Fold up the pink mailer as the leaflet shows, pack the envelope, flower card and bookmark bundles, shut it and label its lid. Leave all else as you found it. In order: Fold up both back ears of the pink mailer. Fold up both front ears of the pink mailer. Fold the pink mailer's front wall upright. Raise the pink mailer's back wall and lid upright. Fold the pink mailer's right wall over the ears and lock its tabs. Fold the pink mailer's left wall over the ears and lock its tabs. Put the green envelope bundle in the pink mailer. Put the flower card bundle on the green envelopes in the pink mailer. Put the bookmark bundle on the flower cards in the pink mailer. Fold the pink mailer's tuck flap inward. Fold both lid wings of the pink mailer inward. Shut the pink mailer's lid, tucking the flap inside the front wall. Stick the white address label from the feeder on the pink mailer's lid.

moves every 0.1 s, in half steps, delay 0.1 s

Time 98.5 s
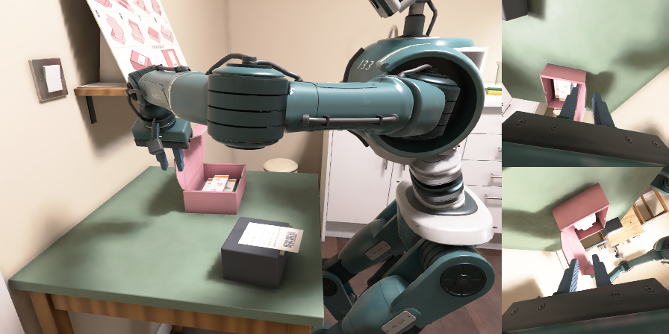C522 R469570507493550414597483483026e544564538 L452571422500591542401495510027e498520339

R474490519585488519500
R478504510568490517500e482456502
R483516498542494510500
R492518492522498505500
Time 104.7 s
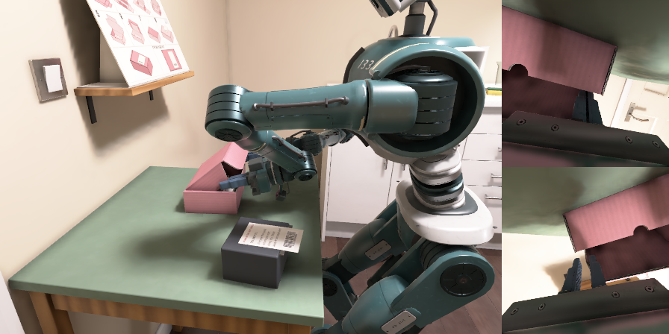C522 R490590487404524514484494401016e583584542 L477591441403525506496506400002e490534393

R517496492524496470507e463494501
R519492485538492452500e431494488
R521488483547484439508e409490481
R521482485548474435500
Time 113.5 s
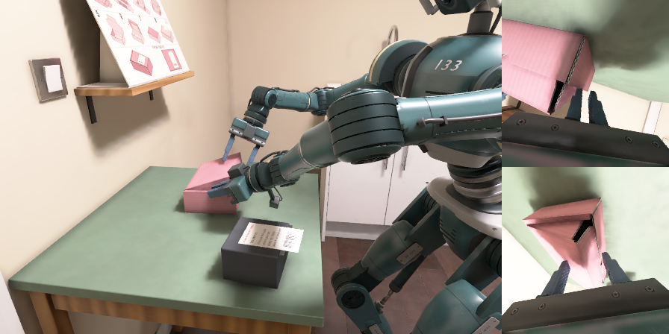C522 R485590471465587466594534490065e560558538 L471594435419543540462514408013e536531353

R512518497494500451500e470500473 L556472461492504503500e510462457
R506520499497500472500e476506476 L581468449485510511503e513456445
R504522500499500486500 L600480439472518524500e522478432
R502522498 L609490434458528536503e532516417
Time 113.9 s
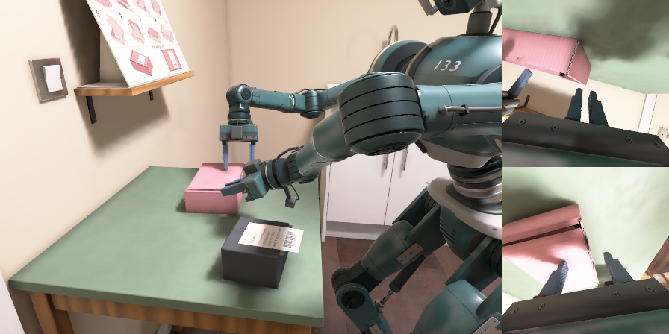C522 R488593471499593462599497490066e551558531 L483588427419543540458507409015e538524344

L611496430447534547500e541542403
L607500426441534553500e555554401
L601502423439532557500e572560398
R502512500 L596504418436530560505e594562392
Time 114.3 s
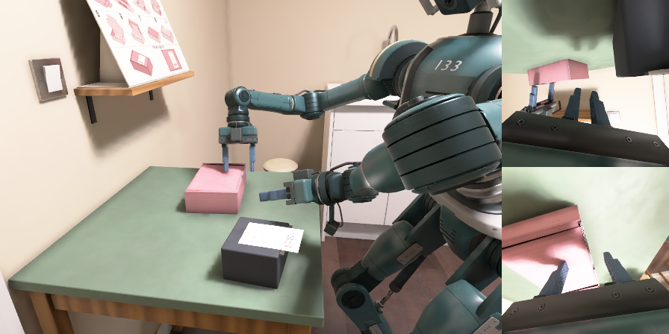C522 R488594471500593462599496490066e551559530 L507587412417532545445459427018e547530324

L584506411436526562500e621554391
L573512406436524562500e650544393
L557514407440520561500e661528412
L542514412447514555503e642510441
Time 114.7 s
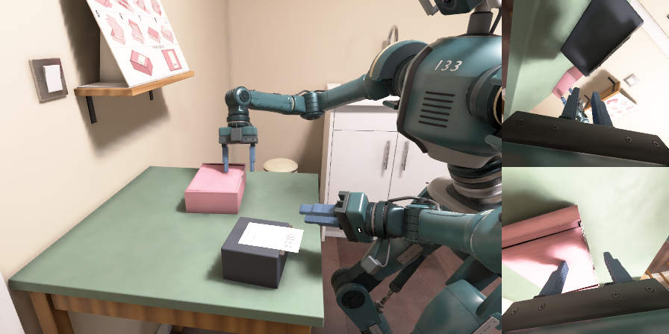C522 R488595471500593462599496490066e551559530 L526588393416517551464412469023e573541300

L526512434460510541500e604498465
L514508459474506526500e558496485
L506506480e525498494
L500502496498500504500
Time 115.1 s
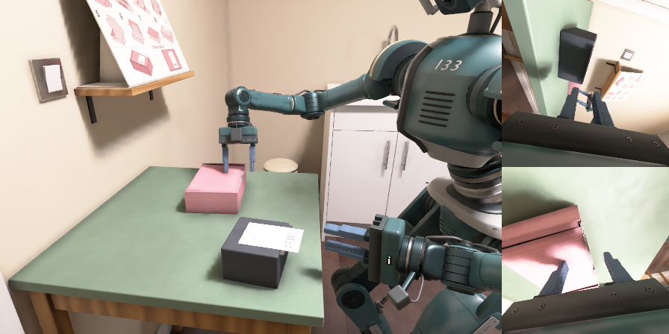C522 R488595471500593462599496490066e551559530 L533591378416507554493400502026e596542291

hold
hold
hold
hold
L496500502
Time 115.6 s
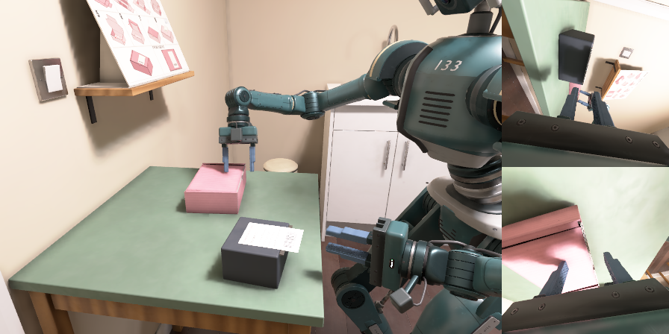C522 R488595471500593462599496490066e551559530 L533591378416506554495400503026e597542291

hold
hold
hold
L490502501500502500500
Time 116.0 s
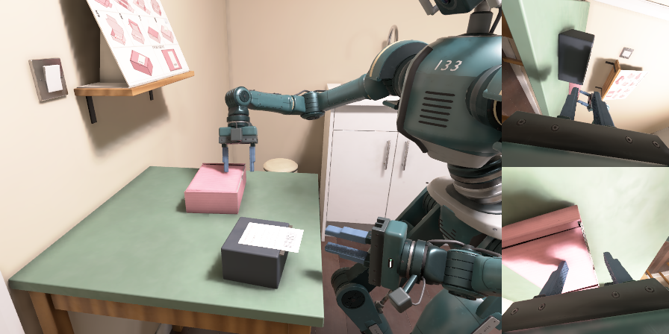C522 R488595471500593462599496490066e551559530 L533591378416506554495400503026e596542291

L478502502500504500500
L463504505500506500500e492508503
L453506508500506500493e486512505
L449506509500506498500e475514512
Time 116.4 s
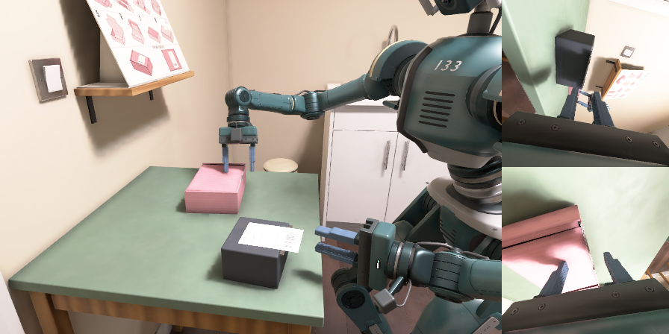C522 R488595471500593462599496490066e551559530 L527592378418506557495400503026e595543292

L449504511500504498495e469508511
L461502510
L473502508
hold
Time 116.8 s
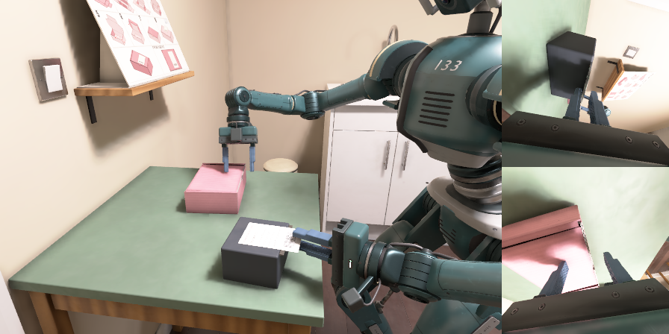C522 R488595471500593462599496490066e551559530 L518592381419506559494400503016e589545294

L496500500
hold
L500500500500500500490
hold
hold
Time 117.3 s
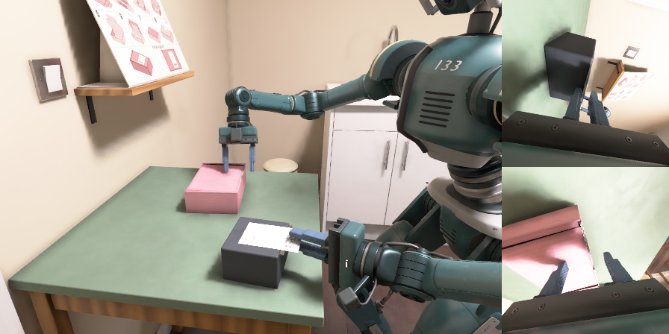C522 R488595471500593462599496490066e551559530 L517592381419506559495400503014e588545294

hold
L498502500500500500495
hold
hold
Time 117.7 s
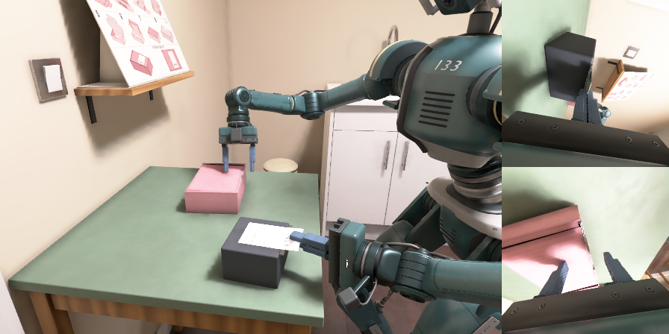C522 R488595471500593462599496490066e551559530 L517592381419506559495400503000e588545294

hold
R500500500502500496497 L502500500
R498488500502504496492 L508500499
R490472499502518496500 L518498496
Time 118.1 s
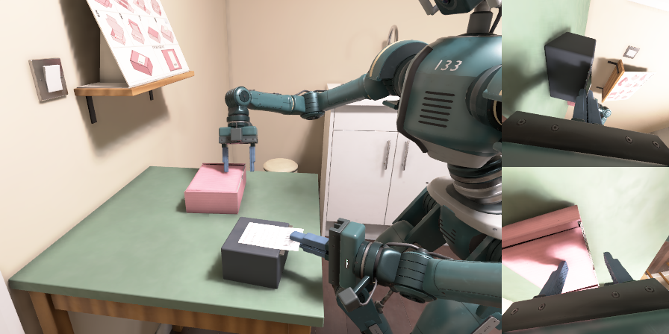C522 R488594471500593463599496490063e551559530 L517592381419506559495400503000e588545294

R480462498504534496495 L529496493
R470468499507550493500 L531492493
R462476500509562493496 L530486497500498500500
R458478500509568493500 L514474517498494498500
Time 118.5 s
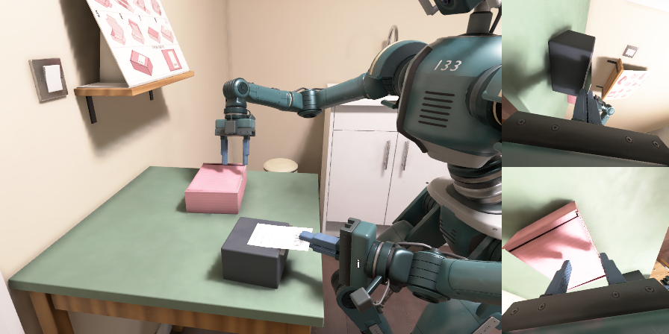C522 R484588471495594466594493466053e548556528 L522591379419506558495400503000e593544293

R458480500509570493496 L490464539498492496500
R458482500511570493500 L462458565496490496500e430512524
R458482500511570493496 L444458581496488496500e391516546
R458480500511572493500 L433470592496488496500e375522567
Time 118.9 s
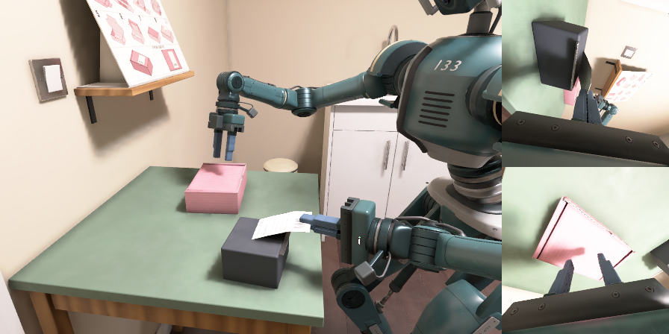C522 R475583471486597479564493423045e542554523 L520584387416509553492400504000e587545295

R458480500509570493496 L429486596498490498500e378524583
R460482500509566493500 L429496596500490498500e391526594
R464484501509562493500 L429500596500490500500e406524600
R474488500507546495500 L433502598500492500500e422524603
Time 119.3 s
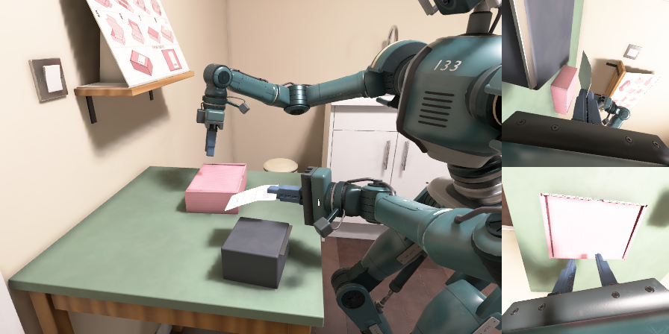C522 R466579471484599494516497401037e534549512 L505580408412511547490401505000e561550312

R482492500504530496500 L440502601500494500500e434520606
R490496501502516500500 L452506606500496498500e446518609
L461506615e457520615
L469508616500498500500e469520614
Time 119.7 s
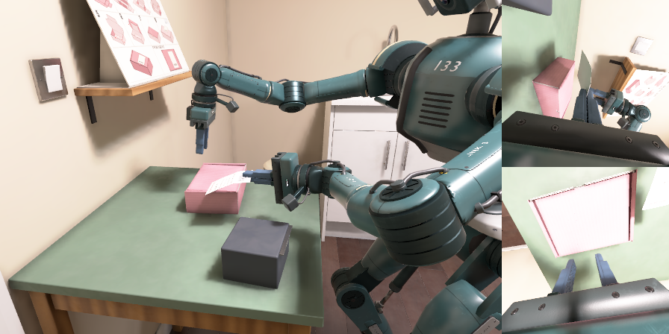C522 R462577471487599502490501401037e531546506 L492580431410511542490401505000e546554335

L471508616e477514616
L473510614e488512613
L476508604e496510604
L483508577e503506579
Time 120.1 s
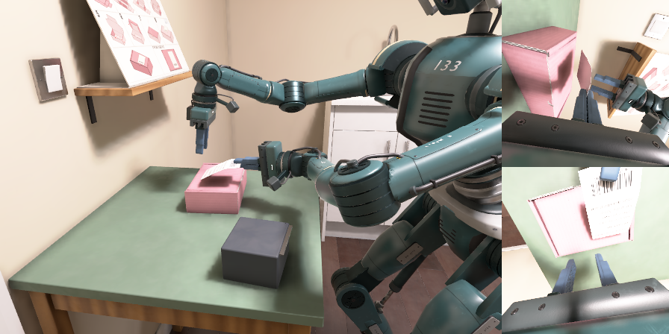C522 R462577471486599502490500401037e531546506 L486581457410511542490401505000e540558361

L487506549
L494504524
hold
hold
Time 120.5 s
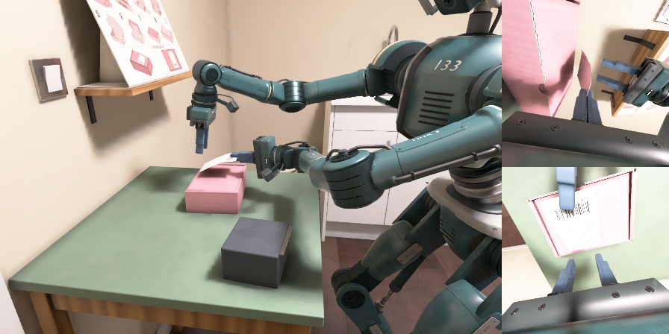C522 R462577471486599502490500401037e531546506 L483582469410511542490401505000e541558374

hold
hold
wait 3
L500506498
R500502500 L500514498
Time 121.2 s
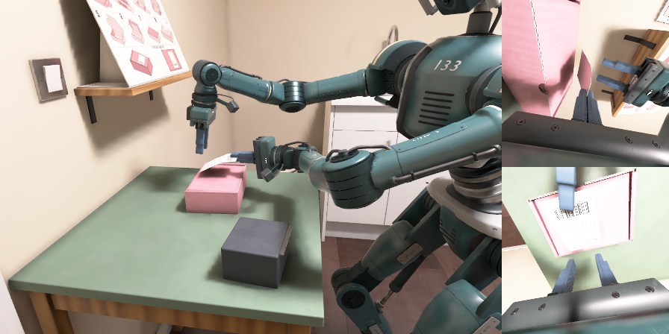C522 R462577471486599502490500401037e531546506 L483582469410511542490401505000e541559374

R502518500 L500522500
R504540500 L502530500
R506562503 L502532500
R506572503500500498500 L500530500500500502500
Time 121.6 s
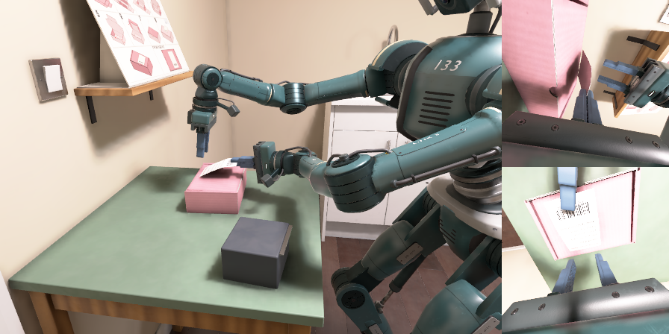C522 R462581471486599502490500401037e532548507 L483587469410511542490401505000e542561374

R504564502 L500524500
R502544500 L500516500
R502528500 L500508500
R500514500 L500504500498500500512
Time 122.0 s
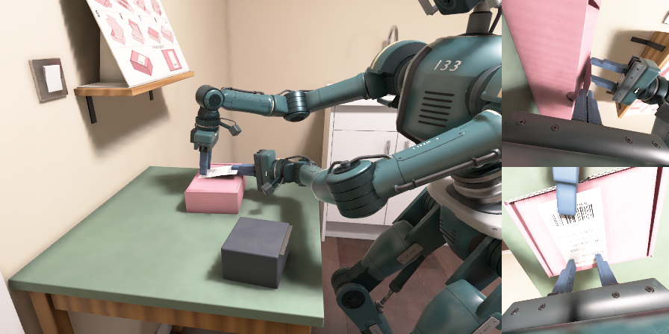C522 R463594471487599502490501400037e534555507 L483592469410511542491401505000e544564375

L500502500
R500514500 L500502500500500500509
L500506498
L502504498
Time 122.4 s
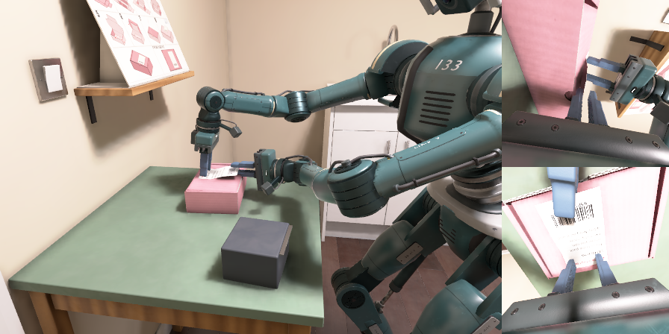C522 R463595471486599502490501400037e534555507 L483591469410510542492400505012e544564375

L510504499498500498500
L520504498
L535504495e499500490
L541502494498500498500
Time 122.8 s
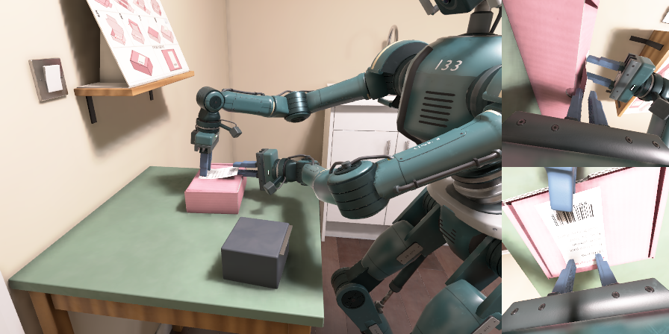C522 R463595471487599502490501400037e534555507 L486592469410511542491401505013e544564374

L537516495495500488500
L529532495490500477500
L516546495486500473500
L510558497486500473500
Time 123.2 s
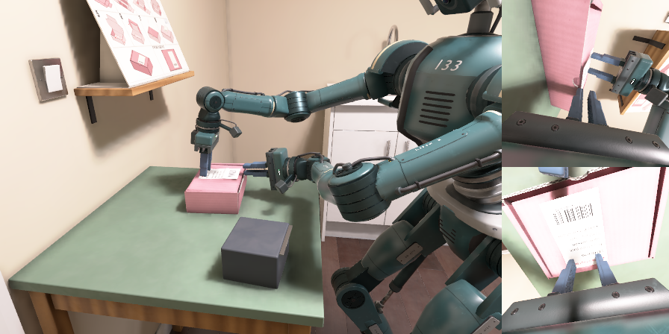C522 R463595471487599502490501400037e534555507 L492592468410517541485402508010e544564373

R500514502 L498536498494500483500
L492510501
L494504499
hold
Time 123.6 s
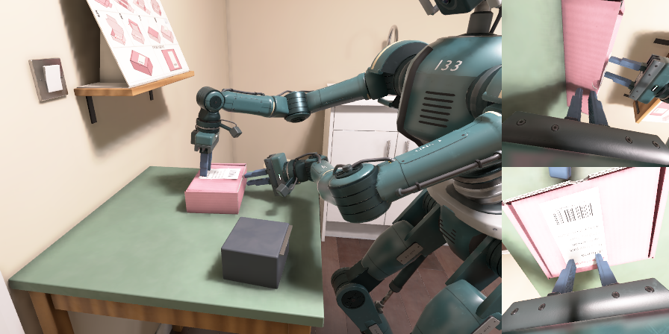C522 R463595471487599502490501400037e534555507 L493600467414531540473405514013e544565373

hold
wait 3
L496500502
hold
hold
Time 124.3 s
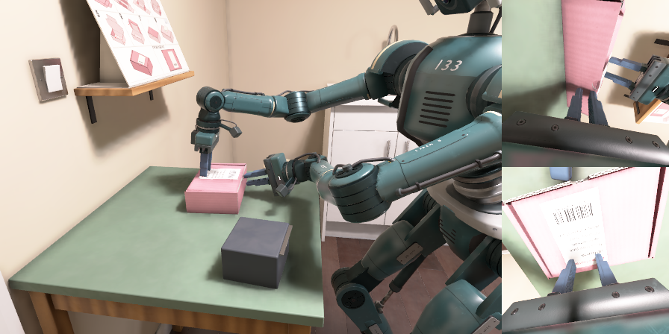C522 R463595471487599502490501400037e534555507 L493600467414531540472405514013e544564373

R500516502
R502518500
R510518501
R522520500
R542520498
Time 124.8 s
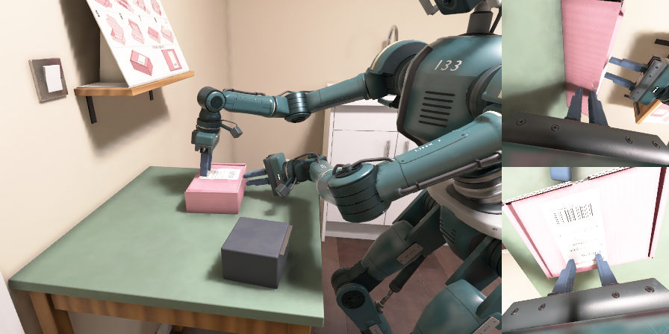C522 R463595471485599502490501400037e534555508 L493600467414531540472405514013e544564373

R559522495e525520534
R567522494e527518537 L494502499
R571524492
R571524492
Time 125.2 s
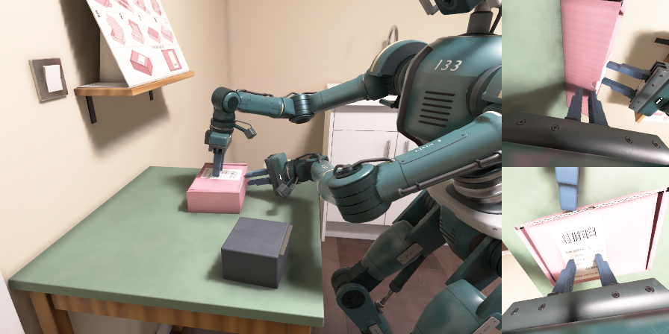C522 R474595471483599502490501400037e539558514 L494600467414531540473405514013e544565373

R567524494
R555524495
R541520496 L490502499498500500503
R526510498 L499498494500500500503
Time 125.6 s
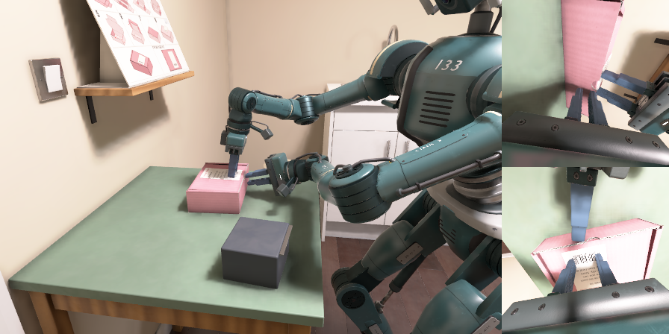C522 R484595470483599503490501400037e543560520 L494600467414531540472405514014e544565373

R516494503499500494503 L507488487500498500508
R508470519 L519476472502496502500e494492475
R505446537500500498506e501466528 L532470461502496504516e493490465
R505442555e510456541 L530468453501496506500
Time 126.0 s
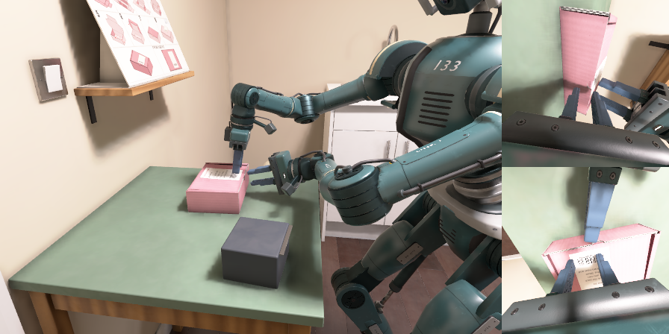C522 R487591472486599502490501400044e544560522 L497596463413529539473404513027e543564369

R506446571500500498507e521446554 L527466450503494508514
R507450575e527452553 L523464452503494508500
R507452575500500500505 L520468456503494508506
R505454573 L515476465503496506500
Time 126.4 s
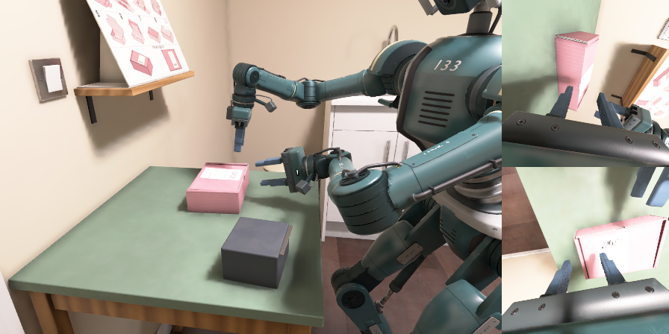C522 R488579487487599502490501400057e548549532 L503588452410524536478403510049e543562360

R506458569 L510484477502498504500
R503468551
R503480532 L500498498500498500500
R501490516
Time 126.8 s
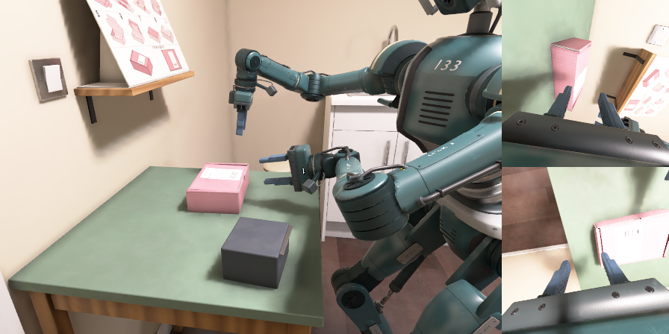C522 R489571500487599502491501400058e554544539 L505585448409521535481402509050e543562356

R500498504500502500503
L500502500
R500502500500500500500
hold
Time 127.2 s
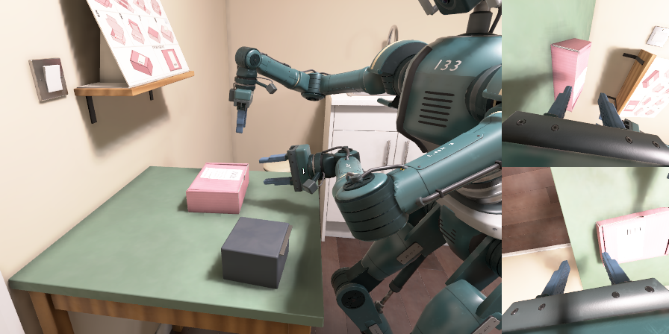C522 R489570501487599502490501401061e554544540 L505586448409521535481402508050e543562356

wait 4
L502500500
hold
hold
hold
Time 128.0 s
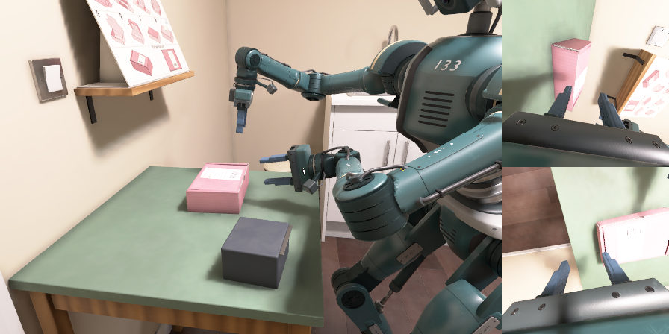C522 R490570501487599502490501401061e555544540 L505586448409521535481402508050e543562356

hold
hold
hold
hold
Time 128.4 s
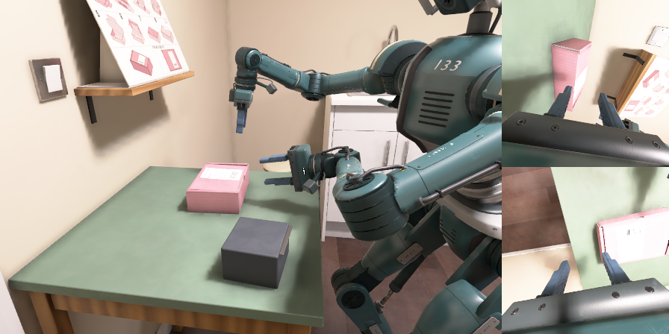C522 R490570501487599502490501401061e555544540 L505586448409521535481402508050e543562356

hold
hold
hold
hold
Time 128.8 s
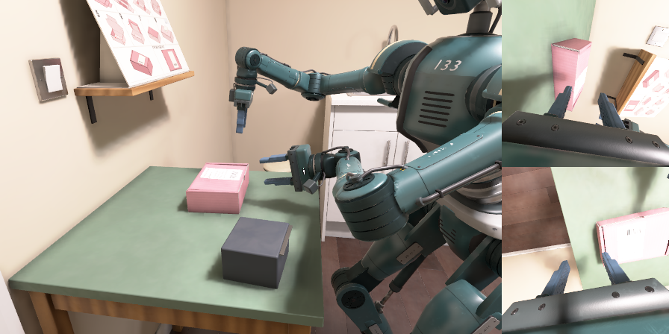C522 R490570501487599502490501400061e555544540 L505586448409521535481402508050e543562356

done
